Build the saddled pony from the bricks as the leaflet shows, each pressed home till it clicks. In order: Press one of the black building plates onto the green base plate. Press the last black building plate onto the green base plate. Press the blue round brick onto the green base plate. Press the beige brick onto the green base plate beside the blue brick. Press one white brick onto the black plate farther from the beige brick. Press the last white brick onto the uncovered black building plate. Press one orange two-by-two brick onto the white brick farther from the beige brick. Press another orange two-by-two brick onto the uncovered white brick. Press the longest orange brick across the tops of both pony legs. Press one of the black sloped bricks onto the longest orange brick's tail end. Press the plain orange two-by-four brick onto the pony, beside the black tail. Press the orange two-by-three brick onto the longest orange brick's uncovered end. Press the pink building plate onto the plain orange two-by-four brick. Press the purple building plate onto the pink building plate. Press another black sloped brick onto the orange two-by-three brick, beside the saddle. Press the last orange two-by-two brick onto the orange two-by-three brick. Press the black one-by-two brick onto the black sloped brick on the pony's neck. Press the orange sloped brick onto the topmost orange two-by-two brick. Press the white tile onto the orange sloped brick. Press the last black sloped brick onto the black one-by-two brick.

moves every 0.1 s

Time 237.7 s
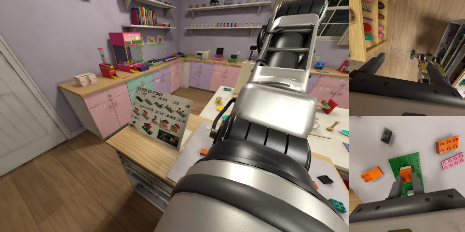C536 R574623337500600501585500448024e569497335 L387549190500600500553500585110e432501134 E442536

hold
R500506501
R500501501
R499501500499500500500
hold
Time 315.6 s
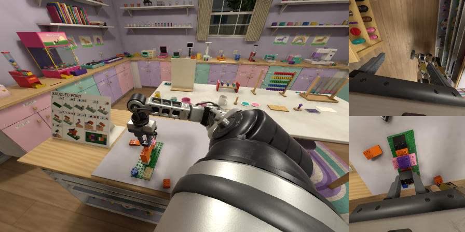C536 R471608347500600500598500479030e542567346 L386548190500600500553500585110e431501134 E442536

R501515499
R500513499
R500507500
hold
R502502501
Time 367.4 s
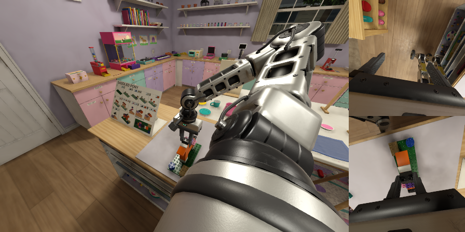C536 R519602346500600500414500551030e578507334 L387548190500600500553500585110e431501134 E442536

R500508499
R500512499
R500513499
hold
hold
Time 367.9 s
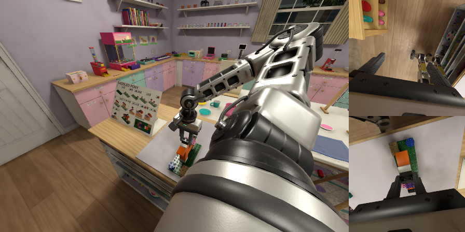C536 R519602346500600500414500551030e577508335 L387548190500600500553500585110e431501134 E442536

R500507499
R500502499
R500501499
R500502500
hold
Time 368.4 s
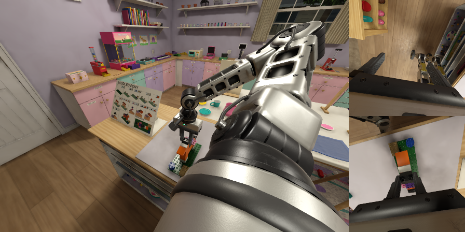C536 R519602346500600500414500551030e578507334 L387548190500600500553500585110e431501134 E442536

R499502499
hold
R499502498
R500502498
R501503499
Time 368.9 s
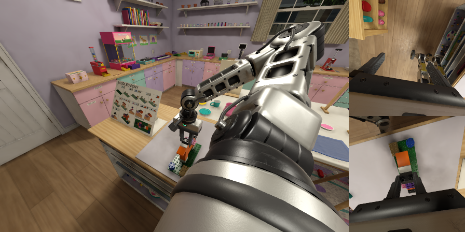C536 R519602345500600500414500551030e578507334 L387548190500600500553500585110e431501134 E442536

R501507500
R500513500
R500512500
hold
hold
R500506500
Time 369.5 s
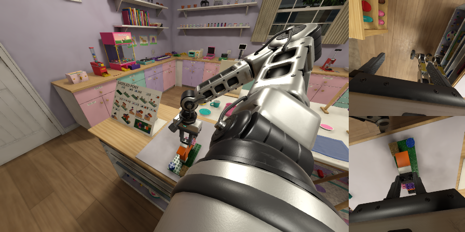C536 R519603346500600500414500551030e577508335 L387548190500600500553500585110e431501134 E442536

R500501500500500500510
R500500500500500500508
hold
hold
R499498499
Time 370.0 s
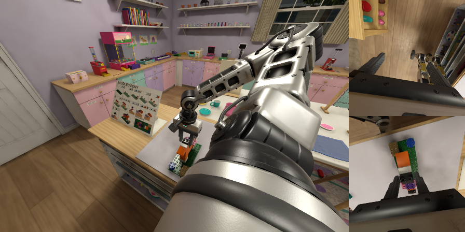C536 R519603345500600500414500551038e577508334 L387547190500600500553500585110e431501134 E442536

R492489493
R482479485
R468471472e496521512
R457467463499499500540
R459478465500499500540
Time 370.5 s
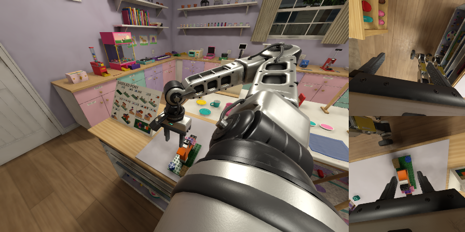C536 R503590332500600500414500550068e575517340 L387548190500600500553500585110e431501134 E442536

R466493471500500500540
R469500474499501500531
R471502476e453562513
R475505479
R482505484501500500500
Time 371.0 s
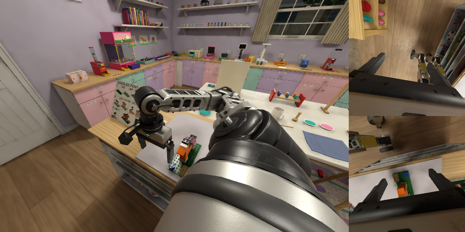C536 R488590319500600500414500551110e552552350 L387548190500600500553500585110e431501134 E442536

R492503492
hold
R500501500
hold
hold
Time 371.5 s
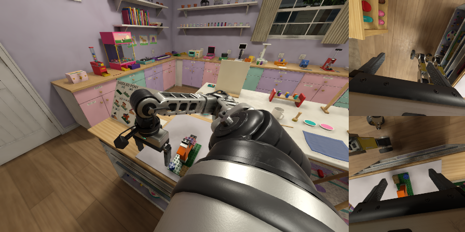C536 R486591318500600500414500551110e548555350 L387548190500600500553500585110e431501134 E442536

hold
hold
hold
hold
hold
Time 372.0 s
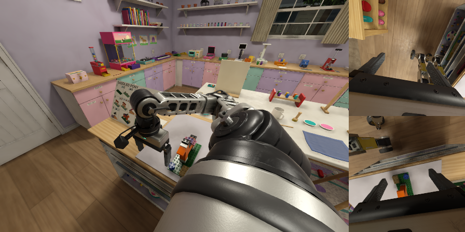C536 R486591318500600500414500551110e548555350 L387548190500600500553500585110e431501134 E442536

done
